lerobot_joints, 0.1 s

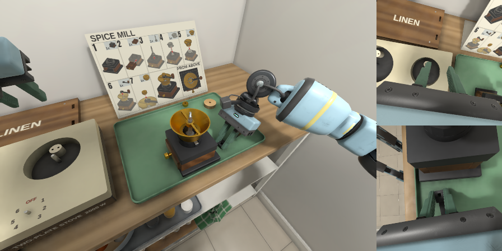R joints 100 36 -68 90 -79 89 -71, 507 -125 21, -25 42 -87, 84 54 1, 20. L joints 148 62 -89 125 -95 102 84, 469 316 237, 46 21 -86, 41 -91 0, 37. Torso joints 376. Base. Head -2 46. Camera 206 -3 419, 69 -2 -72, -4 -100 0
{"right_j1.pos": 99.5, "right_j2.pos": 36.2, "right_j3.pos": -68.4, "right_j4.pos": 90.4, "right_j5.pos": -78.6, "right_j6.pos": 89.4, "right_j7.pos": -70.5, "right_grip.pos": 18, "left_j1.pos": 147.8, "left_j2.pos": 62.1, "left_j3.pos": -89.2, "left_j4.pos": 125.1, "left_j5.pos": -94.6, "left_j6.pos": 101.6, "left_j7.pos": 83.5, "left_grip.pos": 34, "t1.pos": 376.3, "forward.pos": 0.0, "left.pos": 0.0, "turn_left.pos": 0.0, "pan.pos": -2.0, "tilt.pos": 46.1}

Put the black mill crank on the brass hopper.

{"right_j1.pos": 99.7, "right_j2.pos": 36.2, "right_j3.pos": -68.3, "right_j4.pos": 90.5, "right_j5.pos": -78.4, "right_j6.pos": 89.5, "right_j7.pos": -70.4, "right_grip.pos": 0, "left_j1.pos": 147.8, "left_j2.pos": 62.1, "left_j3.pos": -89.2, "left_j4.pos": 125.1, "left_j5.pos": -94.6, "left_j6.pos": 101.6, "left_j7.pos": 83.5, "left_grip.pos": 34, "t1.pos": 376.3, "forward.pos": 0.0, "left.pos": -0.1, "turn_left.pos": 0.0, "pan.pos": -2.0, "tilt.pos": 46.0}
